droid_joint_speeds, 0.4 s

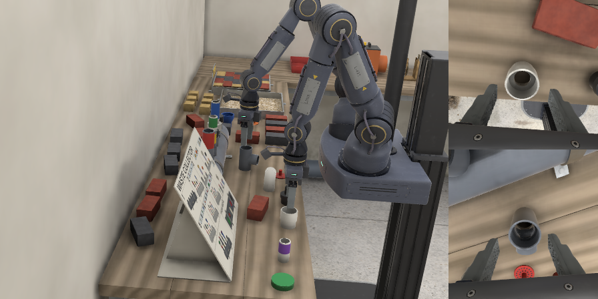R joints -27 43 -23 109 -8 34 31, 437 -137 120, 0 0 -100, -25 -97 0, 62. L joints -9 28 -27 138 -31 12 15, 289 261 94, 1 -1 -100, 0 -100 1, 65. Torso joints 563. Base. Camera 415 1753 859, 5 -92 -38, -100 -7 5

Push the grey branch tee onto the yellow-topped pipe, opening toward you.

[0.00, 0.00, 0.00, 0.00, 0.00, 0.00, 0.00, 0.44, 0.02, 0.03, -0.01, 0.01, -0.01, -0.04, -0.01, 0.41, 0.000, 0.000, 0.000, 0.000]
